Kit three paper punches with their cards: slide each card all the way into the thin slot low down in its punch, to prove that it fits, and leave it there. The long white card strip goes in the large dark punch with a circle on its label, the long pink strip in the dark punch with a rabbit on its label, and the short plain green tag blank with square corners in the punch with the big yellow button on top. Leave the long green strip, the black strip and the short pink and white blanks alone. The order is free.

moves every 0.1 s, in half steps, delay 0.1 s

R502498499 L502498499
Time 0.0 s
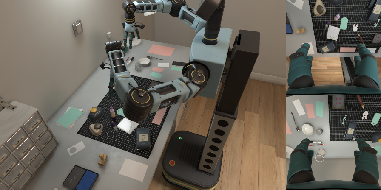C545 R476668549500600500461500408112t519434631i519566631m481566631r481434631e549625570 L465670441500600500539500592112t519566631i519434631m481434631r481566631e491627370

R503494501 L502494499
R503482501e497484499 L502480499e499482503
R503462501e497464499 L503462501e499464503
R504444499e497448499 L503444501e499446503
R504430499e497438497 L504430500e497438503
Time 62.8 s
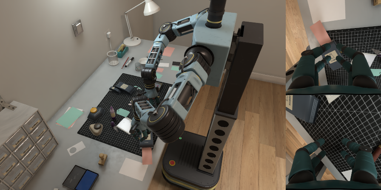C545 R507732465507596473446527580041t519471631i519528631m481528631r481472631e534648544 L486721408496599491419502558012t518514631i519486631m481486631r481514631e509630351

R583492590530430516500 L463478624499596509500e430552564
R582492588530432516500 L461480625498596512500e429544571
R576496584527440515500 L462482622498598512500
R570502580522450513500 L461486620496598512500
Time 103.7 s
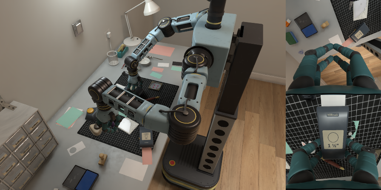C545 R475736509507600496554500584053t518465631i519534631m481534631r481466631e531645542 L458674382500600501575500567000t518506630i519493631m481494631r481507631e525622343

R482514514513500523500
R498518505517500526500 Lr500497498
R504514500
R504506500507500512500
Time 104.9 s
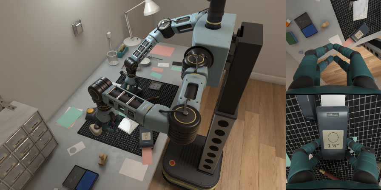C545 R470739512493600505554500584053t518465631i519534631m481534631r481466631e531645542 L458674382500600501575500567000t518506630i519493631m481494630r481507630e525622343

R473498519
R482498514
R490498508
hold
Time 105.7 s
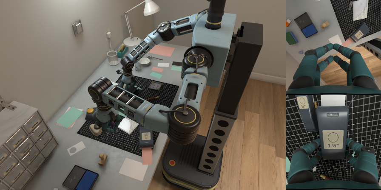C545 R464740515494600504554500584053t518465631i519534631m481534631r481466631e530647538 L458674382500600501575500567000t518506630i519493631m481494630r481507630e525622343

hold
hold
R503498501t500516498i500474493m500475494r500526494
Rt500501500i500500501m500500501r500500501
Rt500498500i500502500m500502500r500498500
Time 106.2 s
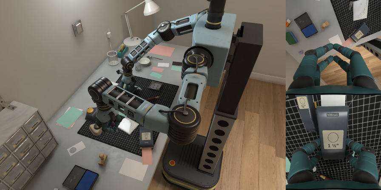C545 R464740515493600505554500584055t518465631i519535631m481535631r481465631e530647538 L458674382500600501575500567000t518506630i519493631m481494630r481507630e525622343

Rt500496500i500504500m500504500r500496500
Rt500495499i500505499m500505499r500495499
Rt500495500i500505500
Rt500497500i500503500m500503500
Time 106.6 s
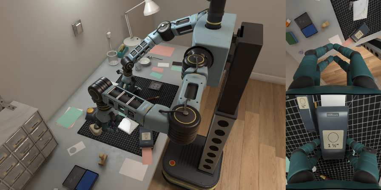C545 R464740515493600505554500584063t518460631i519539631m481539631r481461631e530647538 L458674382500600501575500567000t518506630i519493631m481494630r481507630e524622343

Rt500499500m500501500r500499500
R504490500 Li500504499
R504474500t500501500
R503452501
R503432501 Li500504498
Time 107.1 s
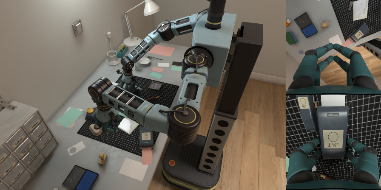C545 R465739515493600505554500584067t518458631i519541631m481541631r481459631e530646539 L458674382500600501575500567000t518506630i519493631m481494630r481507630e524622343

R503434501
R504452500
hold
R503490501
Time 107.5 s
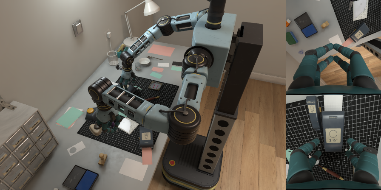C545 R465729515493600505554500584066t518459631i519541631m481541631r481459631e530640544 L458674382500600501575500567000t518506630i519493630m481494630r481507630e524622343

hold
hold
hold
R525478527498500505500t500512500i500488500m500488500r500512500 Li500503499
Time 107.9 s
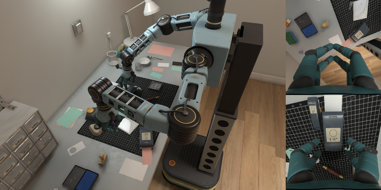C545 R464729515493600505554500584066t518459631i519541631m481541631r481459631e530640544 L458674382500600501575500567000t518506630i519493630m481494630r481507630e524622343

R549460554495500515500e537450593
R574454578492500524500t500512500i500488500m500488500r500512500e572438635
R589460590488500530500t500512500i500488500m500488500r500512500
R599474594485500534500t500512500i500488500m500488500r500512500
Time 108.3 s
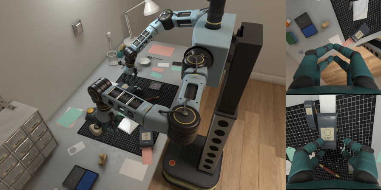C545 R471724523485599503553505584043t518471631i519530631m481530631r481470631e538632561 L458674382500600501575500567000t518506630i519493631m481494630r481507630e524621343

R602482595484500536500t500503499i500495499m500496499r500505499 Li500503498
R604488595484498536500t500512496i500480494m500480494r500520494
R604490595485498538500t500503499i500495499m500495499r500505499
R604492597485498538500t500514495i500480492m500479492r500520492
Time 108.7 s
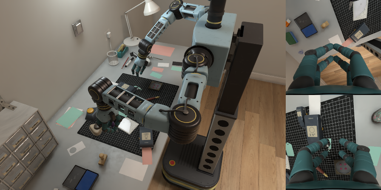C545 R485721538466594496550522584017t518483629i519516629m481516629r481484629e561629579 L458674382500600501575500567000t518506630i519493630m481494630r481507630e525621343

R600492592487500537500t500497503i500504503m500504503r500496503
R576494567489500528500t500505499i500490497m500490497r500510497
R548498539t500493503i500510504m500510504r500490504
hold
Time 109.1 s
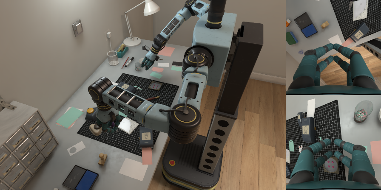C545 R498720551450586490545536582006t518487629i519509628m481509628r481491628e583630586 L458674382500600501575500567000t518506630i519493630m481494630r481507630e524621343

R507500506i500509503m500509503
hold
hold
hold
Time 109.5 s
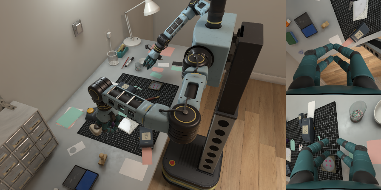C545 R499720552449585489544537582019t518482631i519517631m481517631r481483631e584630586 L458674382500600501575500567000t518506630i519493630m481494630r481507630e524621343

R503498497498498501500
R503500486496494500500
R504500473489490500500
R506500455483484500500
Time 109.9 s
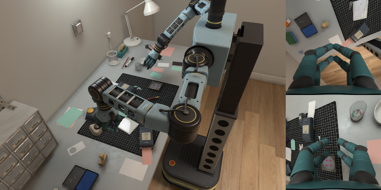C545 R499720551449585488543538582019t518482631i519517631m481517631r481482631e584629586 L458674382500600501575500567000t518506630i519493630m481494630r481507630e524621343

R504496438475478503500
R501488426471476507500
R492478419465474514500e484502498
R482468421464478523500e484502498
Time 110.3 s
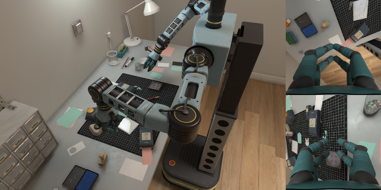C545 R500719541450582471533549581019t518482631i519517631m481517631r481482631e582629585 L458674382500600501575500567000t518506630i519493630m481494630r481507630e524621343

R469458431465484531500e484502498
R455452447470494540500e481502497
R444452473478506543500e479502495
R434460502492520544500e479506495
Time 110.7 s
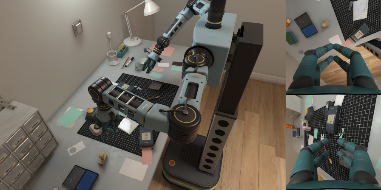C545 R496714531444569454520565574020t518482631i519518631m481518631r481482631e580629585 L458674382500600501575500567000t518506630i519493630m481494630r481507630e524621343

R434472534505532541500e481504497
R442492566521542531500e479504495
R457516594537548518500e479502495
R479538611548550501500e479500495
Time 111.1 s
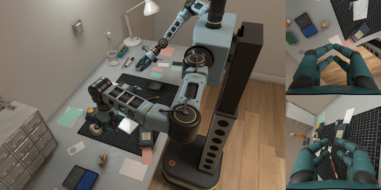C545 R485708533425554461514570570020t518482631i519518631m481518631r481482631e577629585 L458674382500600501575500567000t518506630i519493630m481494630r481507630e524621343

R506558618556548484500e479500495
R533570616559542468500e481504495
R556574605558534456500e481502495
R572574590552526447500e481500495
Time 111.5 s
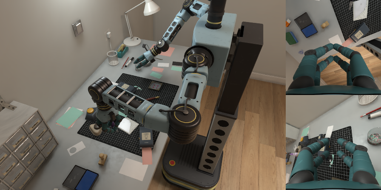C545 R483715551421561495533550580020t518482631i519518631m481518631r481482631e574630584 L458674382500600501575500567000t518506630i519493630m481494630r481507630e524621343

R580566574545520444500e481498495 Li500504499
R580556557536514445500e481498495
R574546540528508450500e483498496
R560534528519506460500e488502496
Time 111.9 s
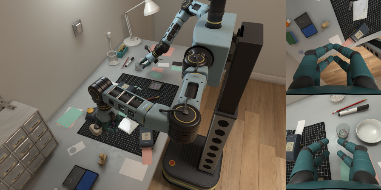C545 R495727565443579523553514583020t518482631i519518631m481518631r481482631e572630583 L458674382500600501575500567000t518506630i519493630m481494630r481507630e524621343

R543520516511502472500
R524510508
hold
hold
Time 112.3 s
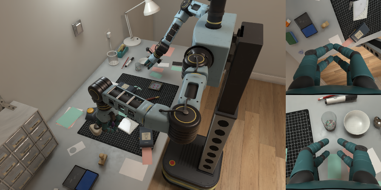C545 R502730568455584529556501583020t518482631i519518631m481518631r481482631e571630583 L458674382500600501575500567000t518506630i519493630m481494630r481507630e524621343

hold
R503502501
R503518501
R502538499502502499500
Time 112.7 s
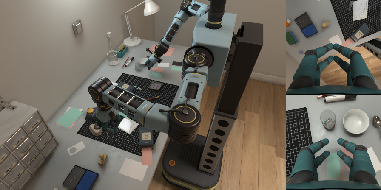C545 R502731568456585529556500583020t518482631i519518631m481518631r481482631e571630583 L458674382500600501575500567000t518506630i519493630m481494630r481507630e524621343

R500548500
R500548500
R502542499
R504534499
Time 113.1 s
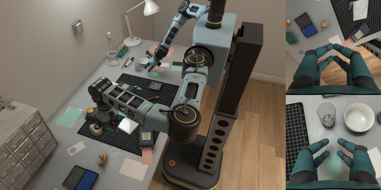C545 R502739568457585530556499583020t518482631i519518631m481518631r481482631e567635581 L458674382500600501575500567000t518506630i519493630m481494630r481507630e524621343

R504522500
hold
hold
R502502499
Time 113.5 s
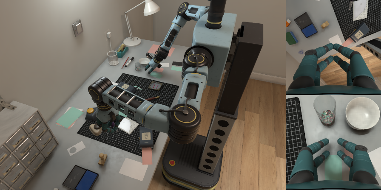C545 R502741568457585530556499583020t518482631i519518631m481518631r481482631e566636580 L458674382500600501575500567000t518506630i519493630m481494630r481507630e524621343

hold
Li500503499
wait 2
R502502499
R502504499
R502506499
R503508501
Rr500500501
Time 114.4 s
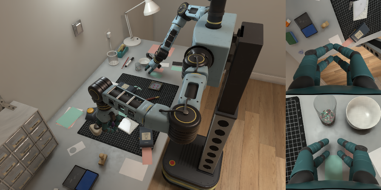C545 R502742568457585530556499583020t518482631i519518631m481518631r481482630e566637580 L458674382500600501575500567000t518506630i519493631m481494630r481507630e524621343

R507508497
R514506492498498501500
R523506487r500499501
R529506482498496501500
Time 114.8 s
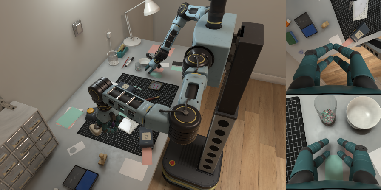C545 R502742567456585530556500583020t518482631i519518631m481518631r481483631e567637580 L458674382500600501575500567000t518506630i519493631m481494630r481507630e524621343

R536504477498494501500m500500501
R541504473500490500500r500497501
R546504469500488500500m500501501
R549506466500486500500
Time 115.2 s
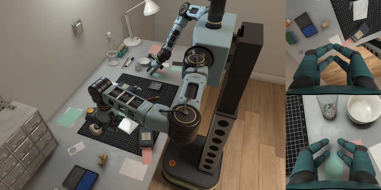C545 R506742564455585528554500584020t518482631i519518631m481517631r481483631e569637581 L458674382500600501575500567000t518506630i519493631m481494630r481507630e524621343

R554506464500486500500r500498501
R561506463500486500500
R566506461500486500500m500502501
R571504461498486501500
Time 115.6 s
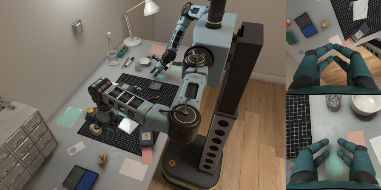C545 R513742559453584525547500588020t518482631i519518631m481517631r481482631e573637582 L458674382500600501575500567000t518506630i519493631m481494630r481507630e524621343

R573504463498488501500
R573506463499488498500
R574506464499490498500m500501500
R575504466499492498500
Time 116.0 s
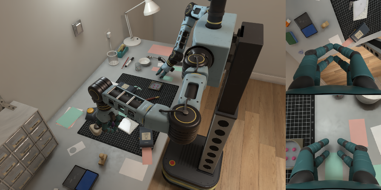C545 R525742552451584521540500592020t518482631i519518631m481518632r481481632e580638584 L458674382500600501575500567000t518506630i519493631m481494630r481507630e524621343

R577504466500494500500r500499500
R577504467500494500500m500501500
R578504469
R577504472
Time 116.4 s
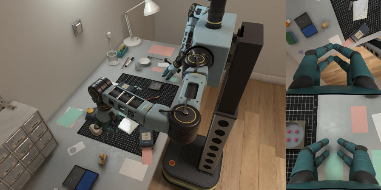C545 R536742547450584520537500593020t518482631i519518631m481518631r481482631e586640584 L458674382500600501575500567000t518506630i519493631m481494630r481507630e524621343

R577504472
R577504472500502500500
R573504473500504500500
R568504476500506500500r500499500
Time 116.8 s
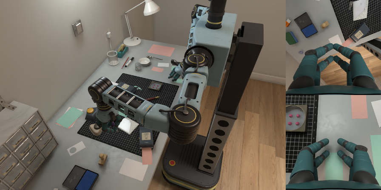C545 R547742543450584519536500593020t518482631i519518631m481518631r481482631e591641584 L458674382500600501575500567000t518506630i519493631m481494630r481507630e524621343

R555504481r500499500
R544504487r500500501
R529504491r500501500
hold
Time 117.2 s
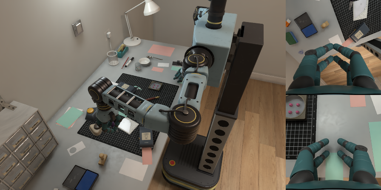C545 R555742540450584521538500592020t518482631i519518631m481518631r481482631e593643583 L458674382500600501575500567000t518506630i519493631m481494630r481507630e524621344

R510504498
hold
Rr500499500
hold
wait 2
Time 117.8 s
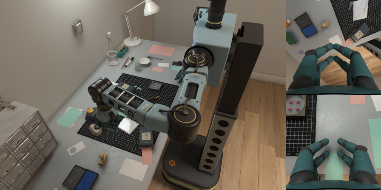C545 R556742539450584521538500592020t518482631i519518631m481518631r481482631e593643583 L458674382500600501575500567000t518506630i519493631m481494630r481507630e524621343

R503498501m500500501r500500501
R506486500t500502499i500496499m500496499r500503499e522492502
R514474497498502501500t500506498i500489497m500490497r500510497e542484503
R525464492493508505500t500501500i500500501m500500499r500501500e562480499 Li500504499
R536462488487516510500t500499501i500503501m500503501r500498501e571478496
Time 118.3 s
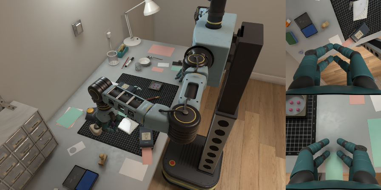C545 R557740539451585520539500592011t518485630i519512630m481513630r481487630e597642583 L458674382500600501575500567000t518506630i519493631m481494630r481507630e524621344

R545472482477530518500e574484492 Li500504498
R547484482468542528500e567494489
R549494483459552533500e556504484
R550500485454558537500e545510484
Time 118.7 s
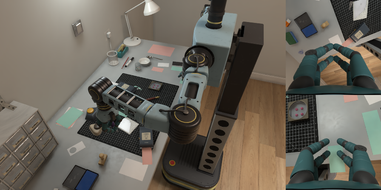C545 R562736537447583519550512586018t518483631i519517631m481517631r481483631e606640582 L458674382500600501575500567000t518506630i519493631m481494630r481507630e524621344

R549504483453560538500e535518484
R549504483453560538500e526526483
R548506481453560538500
R548504481453560538500
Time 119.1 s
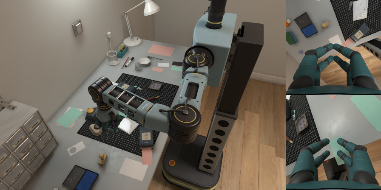C545 R570736534436575518569545557018t518483631i519517631m481518631r481483631e613643579 L458674382500600501575500567000t518506630i519493630m481494630r481507630e524622344

R546504480453562538500
R546504480453562538500
R546506480453562538500
R546506480453560538500 Li500503499
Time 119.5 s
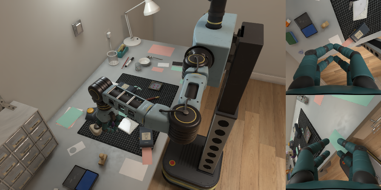C545 R576736532429567522571567524018t518483631i519517631m481518631r481483631e613649577 L458674382500600501575500567000t518506630i519493630m481494630r481507630e524622344

R546510480456554535500
R544514481462548530500
R541522484476534520500
R535528486
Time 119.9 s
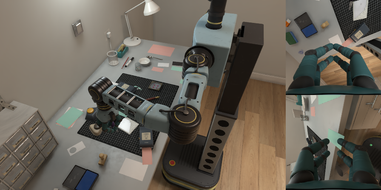C545 R584738528424558529556581484018t518483631i519517631m481518631r481483631e614659571 L458674382500600501575500567000t518506630i519493631m481494630r481507630e524622344

R526524490
R517516493
R509508496
hold
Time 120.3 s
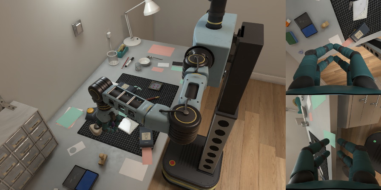C545 R587741527424557532552582478018t518483631i519517631m481518631r481483631e615663568 L458674382500600501575500567000t518506630i519493631m481494630r481507630e524622344

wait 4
R501502502
R498502501
hold
hold
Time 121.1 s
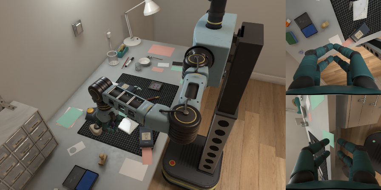C545 R588741527424557532553582478018t518483631i519517631m481518631r481483631e615663568 L458674382500600501575500567000t518506630i519493631m481494630r481507630e524622344

R500500500498500501500
hold
R503500501
hold
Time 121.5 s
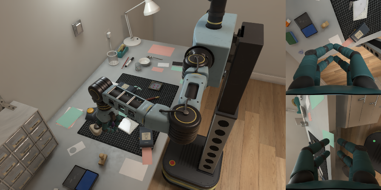C545 R587741527424557531553582477018t518483631i519517631m481518631r481483631e615663568 L458674382500600501575500567000t518506630i519493631m481494630r481507630e524622344

R501508502
R497518503
R491528506502500499500
R486530508
R482524509
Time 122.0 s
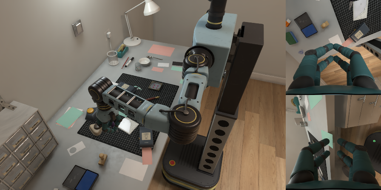C545 R587744527424557531553582478018t518483631i519517631m481518631r481483631e614664567 L458674382500600501575500567000t518506630i519493631m481494630r481507630e524622344

R476516509
R473508513
R469504514
R467502515
